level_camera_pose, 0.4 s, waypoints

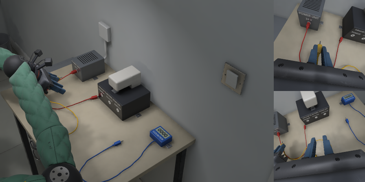R -298 866 1044, 60 74 32, 47 0 -88, 21. L -374 972 1252, 58 66 47, 64 -1 -77, 13. Camera 1082, 0 64 77, 100 -1 0
R426716511560574532547500412021 L407743563558566547564499423013

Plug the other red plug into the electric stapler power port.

R429735525563560549564495424021 L403743566560566545561499421000
